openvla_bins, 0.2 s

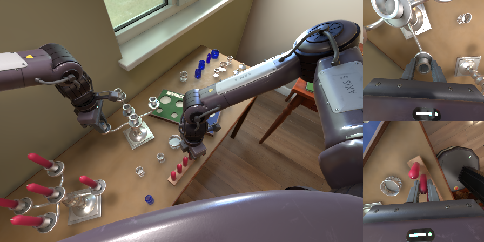R 39 128 685, 0 56 83, 47 73 -49, 17. L -295 17 635, 0 56 83, 10 82 -56, 35. Base. Camera 1498, 0 -55 -83

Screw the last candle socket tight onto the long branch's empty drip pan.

128 128 128 128 128 128 0 128 128 128 128 81 57 80 128 128 128
